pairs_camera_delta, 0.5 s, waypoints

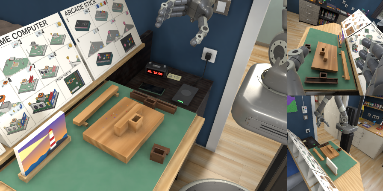R 115 -230 918, -62 66 -43, -77 -61 18, 121, tips 0 -76 176, 30 68 178, 0 68 178, -30 68 178. Base. Camera 709, 8 -79 -61

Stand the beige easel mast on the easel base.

position x=-67 y=+42 z=+20 rotation rx=+6.9 ry=+11.0 rz=-14.1 grip=-35 thumb thumb_x=+0 thumb_y=+15 thumb_z=-1 index index_x=+0 index_y=-23 index_z=+0 middle middle_x=+0 middle_y=-23 middle_z=+0 ring ring_x=+0 ring_y=-23 ring_z=+0
